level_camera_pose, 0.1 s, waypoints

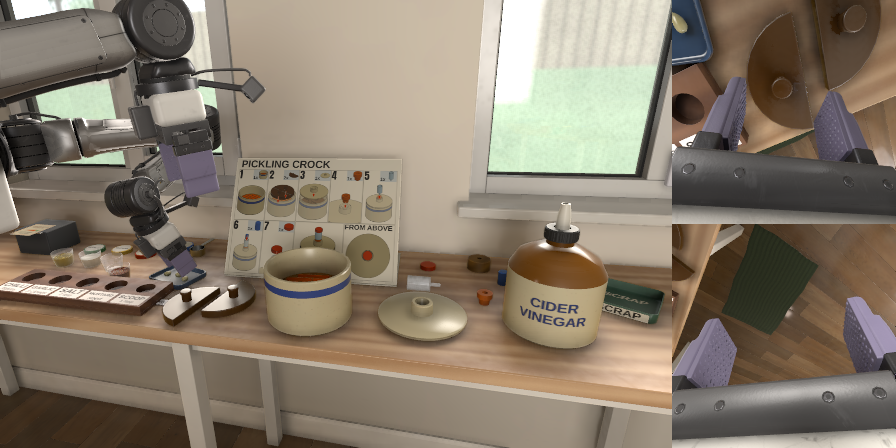R -190 108 517, 8 100 6, 53 1 -85, 94. L -348 357 811, 28 92 27, 68 0 -73, 60. Base. Camera 466, -1 33 95, 100 3 0
R453527379508600506553501415094 L413589453528592527568500427060 B500500500

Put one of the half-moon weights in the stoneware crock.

L413593452528592527569500428060
